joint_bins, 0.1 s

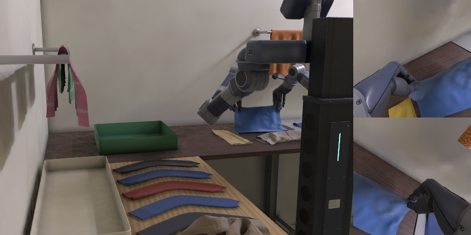R joints 32 54 -44 88 33 -87 25, 602 -195 119, 0 12 -99, 100 0 0, 0, tips 14 39 125, 21 50 126, 3 51 126, -13 47 121, -28 49 110. L joints 15 58 -51 83 32 -82 48, 602 23 120, 0 -26 -97, -100 0 0, 0, tips 15 -38 126, 21 -52 126, 4 -51 126, -12 -47 122, -28 -49 110. Torso joints 474. Base. Camera -1286 880 468, 95 -26 -19, -26 -96 0

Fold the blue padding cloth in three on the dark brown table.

128 128 128 125 129 130 126 0 128 128 128 128 128 128 128 128 128 128 128 128 128 128 128 130 129 124 126 130 131 129 0 128 128 128 128 128 128 128 128 128 128 128 128 128 128 128 127 128 128 128
